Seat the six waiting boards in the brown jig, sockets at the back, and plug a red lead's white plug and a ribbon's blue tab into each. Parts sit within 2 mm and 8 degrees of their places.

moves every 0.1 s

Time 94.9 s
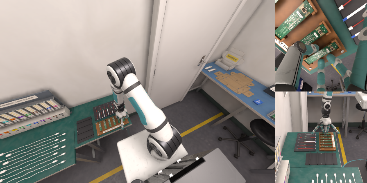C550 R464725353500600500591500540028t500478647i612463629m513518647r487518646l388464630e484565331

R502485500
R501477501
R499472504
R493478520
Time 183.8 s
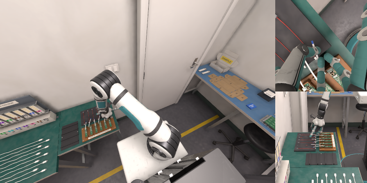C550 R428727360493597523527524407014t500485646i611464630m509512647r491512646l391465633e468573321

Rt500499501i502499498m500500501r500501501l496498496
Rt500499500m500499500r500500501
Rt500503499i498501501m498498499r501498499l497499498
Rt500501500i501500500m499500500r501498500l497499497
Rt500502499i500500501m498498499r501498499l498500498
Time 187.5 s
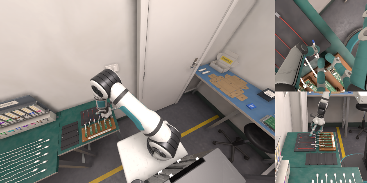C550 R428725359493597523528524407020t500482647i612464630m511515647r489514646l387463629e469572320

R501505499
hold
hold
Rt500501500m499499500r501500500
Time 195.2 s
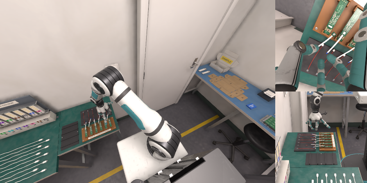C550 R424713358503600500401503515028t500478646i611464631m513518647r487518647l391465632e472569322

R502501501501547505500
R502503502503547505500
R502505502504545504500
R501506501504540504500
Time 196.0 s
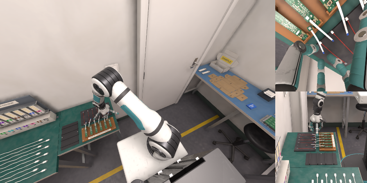C550 R424718360498599511476489596028t500478646i611464631m513518647r487518647l391465632e470570321

R501505500504521501500
hold
hold
hold
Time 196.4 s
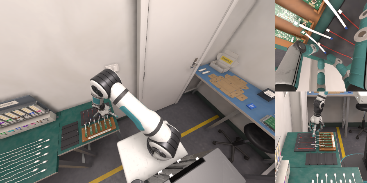C550 R424720360500599516501484599028t500478646i611464631m513518647r487518647l391465632e469571320

R502504499
R502509499501500500500
R501511500502500500500
R501510499
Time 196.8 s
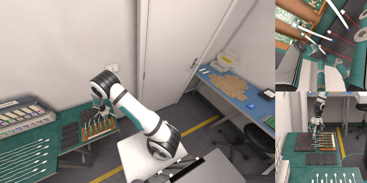C550 R424723360500598517500483598028t500478646i611464631m513518647r487518647l391465632e468574320

R502507499501500501500
R502503500
R501502500
R501502500
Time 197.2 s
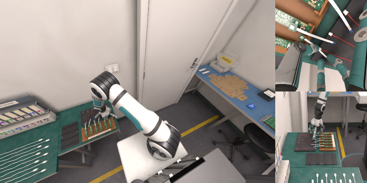C550 R424726360500598518501482598028t500478646i611464631m513518647r487518647l391465632e467576321

R501502500
R501502500
hold
hold
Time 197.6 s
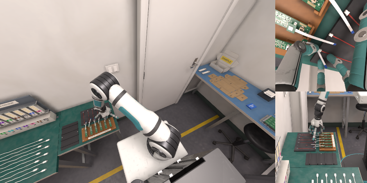C550 R424727361500598518501482598028t500478646i611464631m513518646r487518647l391465632e466576321

hold
Rm500499500
hold
hold
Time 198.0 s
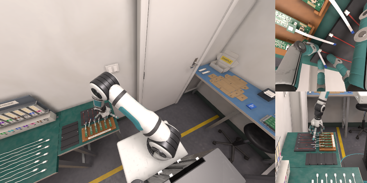C550 R424727361500598518501482598028t500478646i611464631m513518647r487518647l391465632e466577321

hold
R501499498501500500500t500501500m499498500r501498500
R501499496503500500500t500504500m497496500r503496500
R501498496504500500500t500503499i500500499m498497499r502497499l498499498
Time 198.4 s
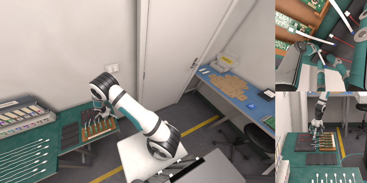C550 R424727360500598520501480598026t500479646i611464631m512518647r488516647l391465632e466576320

R502498496503500500500t500503498i498501502m498496498r502497498l500500499
R502498497t500503499i497501502m498497499r502498499l501500501
R501499498501500500500i498501501l501500501
R501499498i499500501m499499500
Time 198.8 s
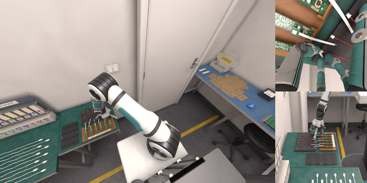C550 R424727359500597523501477597018t500483645i607465634m510514646r490514645l393465634e465576319

R501499497l501500500
R501498498t500500502i508497493m499499501r500499501l495498495
R502498499499500500500t500502502m498498501r501498501
R502496501495500500500t500499500m500499500r500500501
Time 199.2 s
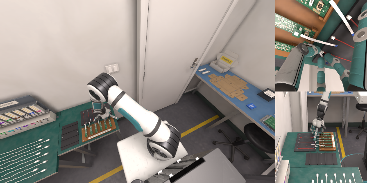C550 R424726358500597523500477597016t500484647i610464631m509513647r491513647l390464631e465575319

R502493501490500500500t500503498i500500499m498497498r502497498l501501501
R502490501487500500500t500504498i497501502m498497498r502497498l505502504
R503489500486500500500t500499501i501500499m500501501r500500501l499500499
R502488498487500501500t500498501m501502501r499502501
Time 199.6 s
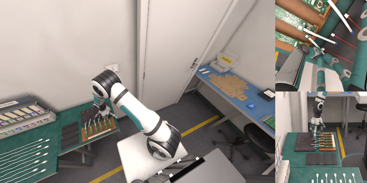C550 R425724358500600508501492600010t500487645i609464632m508510645r492510645l391465633e469574323

R501488497489500501500t500501500i501500500m499499500r501499500l499500499
R501489497490500500500t500501500i501500499m500500501r501500500l498499498
R501490496491500500500t500502499i499500501m499498499r502498499l500500501
R502491496492500500500t500499501i501500499m500500501r500500501l498499499
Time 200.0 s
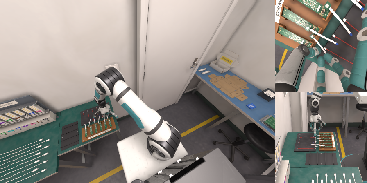C550 R425719357500600491501509600011t500486646i612464630m508511647r492511646l389464630e472573325

R502492498493500500500t500502501m498497500r502497500
R501494498494500500500t500503501m497497500r502497500
R501495498495500500500t500505500m497495500r503496500
R501495498496500500500t500505500m496495500r503496500
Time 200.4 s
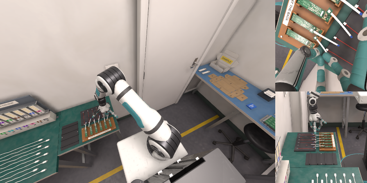C550 R425716355500598481501519598006t500489647i613464629m507509647r493508647l388463630e473573327

R502495498497500500500t500505500m495494502r505495502
R502495497498500500500t500505500r505495501
R501495497498500500500t500503498i499500501m494495497r505496496
R501492498t500504498i495501504m493493496r506494497l502501502
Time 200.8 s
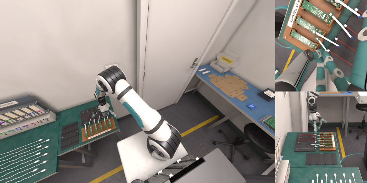C550 R425714354500597477501523597000t500493647i613464629m506505651r494505650l388463630e473573327

R502488498499500500500i494502505l503501503
R503486497499499500500t500505498i494502505l503501503
R503486496500497500500i495502504r507495497l503501502
R504488495500492500500i495501504l502501502
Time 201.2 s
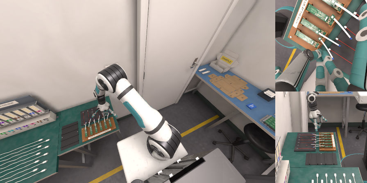C550 R425710353500597476499524597000t500493647i607465634m506504650r493504651l391465633e475569326

R506492493500487500500
R508495492500484500500t500504497i499500501m494496497r506496497
R508497492500483500500m495497497
R507498492500483500500r505496497l499500499
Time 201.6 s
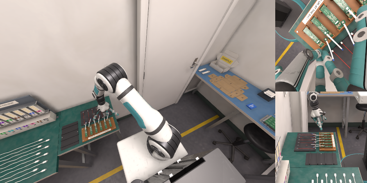C550 R428707350506597477476524594000t500492647i603466637m506503650r494503650l393465635e475567324

R508498493500483500500m495497497
R506498495500489500500i499501500
Rl499499499
Ri499501501
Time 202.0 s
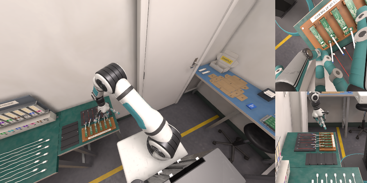C550 R430706348510597478461524589000t500491648i602467637m506502649r494502649l395466636e475566322

hold
Rt500505497m496498498r504498498
R500504503503504502500t500502498i501499499m498501499r502500499l497499497
R498510507508509504500t500494499i506498495m504508500r496508500l496499497
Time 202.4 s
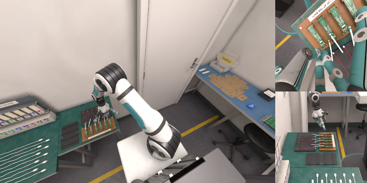C550 R430707349508598479463522590000t500491647i602467638m506501649r494501649l395466636e475566322

R497512509510511504500t500488499i510497492m507513498r492514498l493498493
R497512509511511503500t500488500i509497492m508514498r493513498
R497513509511512503500t500492500i505498495m506512498r494512498l493498494
R497514509511512503500t500497500
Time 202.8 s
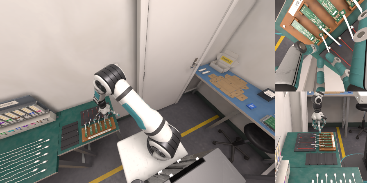C550 R428714354501600496482504598025t500478647i610464632m513515647r487515647l391464632e474567322

R496513510512511502500i504499496l497499498
R496513509512512501500i504499496r500501500l497499497
R497513509511512501500t500501500m500501500
R497512509511511501500i504499496
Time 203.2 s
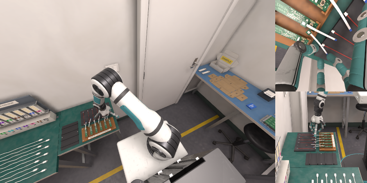C550 R426720359500599512497488599028t500478647i610464632m514517647r486517647l388463629e470571321

R498508506507508500500m499500500r501500500
R499502502503503500500
hold
hold
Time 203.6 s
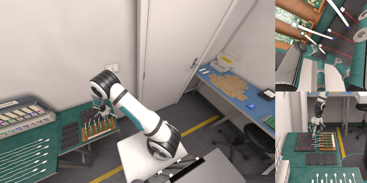C550 R425722360501598518504482598026t500479646i611464631m513517647r487517647l387463629e468573320

R501504499501501500500
R501509498502501500500
R502508499
R502504500
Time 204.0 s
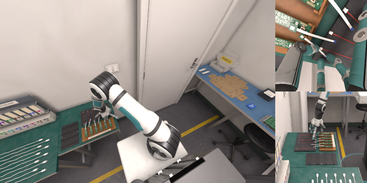C550 R425726360501598520505480598026t500479646i611464631m513517647r487517647l387463629e467575320

R502503500
R501503499t500501500i502499498m499499500r502498500
R501502498t500501499m499499499r501499499l501500501
R501500497501500501500t500504498i500499500m497497498r503497498l504501504
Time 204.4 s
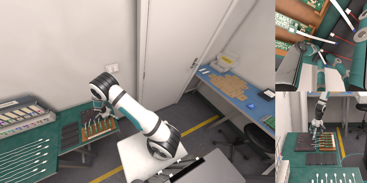C550 R425727360501598520505480598024t500480646i611464631m512516646r489516646l387463629e466576320

R501499496503500500500t500502500i502499498m498498500r502498500l501500500
R501499496504500500500t500503501m498497501r502497501
R501499496505500500500m498498501r502497501
R501499497505500500500t500504501m498497500
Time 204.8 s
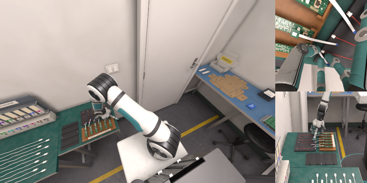C550 R425727359501596526505474596016t500484646i612463630m510513647r491513647l391464633e465576318

R501499498504500500500t500502499m498497498r502497498l497499497
Rt500503498i498501502m498497498r502497498l499500499
R501499499501500500500i496501503m498497499r502497499l500501500
Ri496501504
